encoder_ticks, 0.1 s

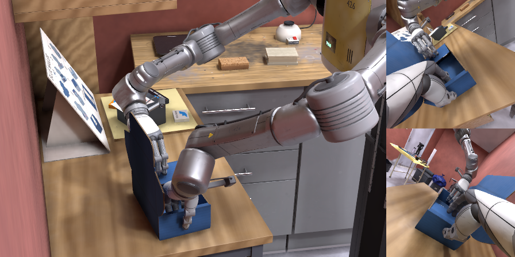R joints 48 31 -47 83 103 -58 -59, 628 7 68, -4 38 -93, -9 92 38, 40, tips 14 24 134, 25 80 136, 6 80 135, -11 80 131. L joints 73 58 -95 96 120 -33 -57, 610 207 37, 0 0 -100, -8 100 0, 4, tips 17 -42 133, 25 -62 135, 6 -62 134, -11 -62 131. Torso joints 862. Base. Camera 896 1332 911, -23 -85 -47, -96 27 -1
2594,2397,1518,2996,3222,1384,1372,40,14,24,134,25,80,136,6,80,135,-11,80,131,2873,2712,963,3141,3416,1673,1400,4,17,-42,133,25,-62,135,6,-62,134,-11,-62,131,862,0,0,2048

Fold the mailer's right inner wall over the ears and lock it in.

2624,2398,1469,3010,3157,1386,1439,32,14,31,133,24,76,135,6,79,135,-11,75,131,2872,2711,963,3140,3416,1674,1399,0,13,-71,120,22,-44,127,6,-54,131,-11,-59,130,862,0,0,2048
